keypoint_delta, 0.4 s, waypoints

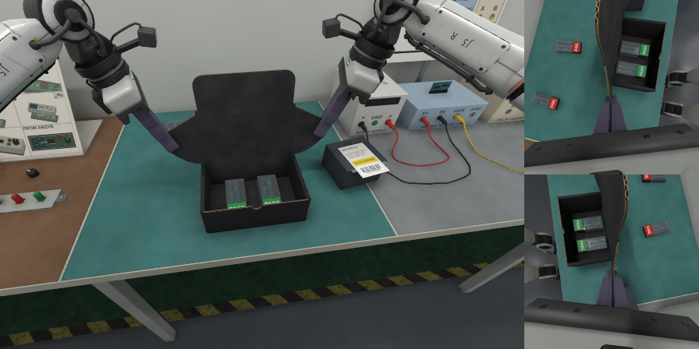R 134 337 469, -30 95 6, 17 -1 99, 2. L -196 337 417, 27 95 15, 46 1 -89, 2. Base. Head -8 46. Camera 505, 0 72 70, 100 0 0

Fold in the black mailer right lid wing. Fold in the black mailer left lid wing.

R490500471503499526512500513 L517499477492499523488500509 B500500500
